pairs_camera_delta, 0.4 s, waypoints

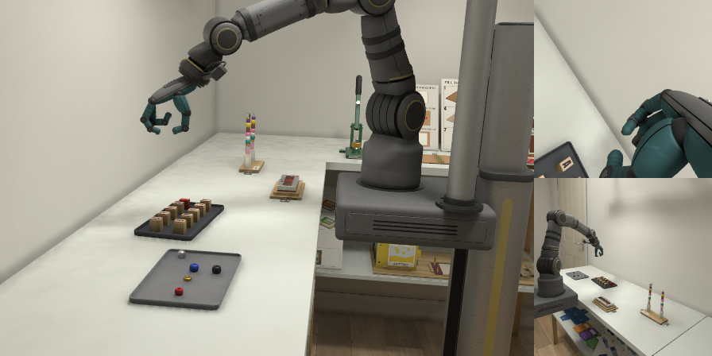R -192 -82 1087, -3 97 23, -99 0 -13, 11, tips 14 23 90, 14 57 91, 5 37 62. Base. Camera 1174, 3 -97 -23

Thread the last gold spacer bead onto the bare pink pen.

position x=+40 y=+102 z=-128 rotation rx=+0.2 ry=-9.2 rz=-2.1 grip=-1 thumb thumb_x=+0 thumb_y=+0 thumb_z=+0 index index_x=+0 index_y=+0 index_z=+0 middle middle_x=+0 middle_y=+0 middle_z=+0 | base forward=+0 left=+0 turn_left=+0.0
